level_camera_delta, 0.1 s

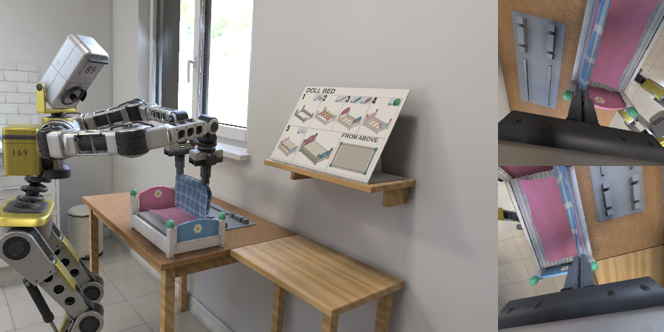R -138 317 1410, -2 98 18, 80 -9 59, 2. L -254 318 1568, 3 99 11, -80 9 -59, 2. Base. Camera 547, 1 18 98, 100 -6 0

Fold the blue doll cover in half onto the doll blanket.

R497508499500500500498 L498507498500500500498 B500500500
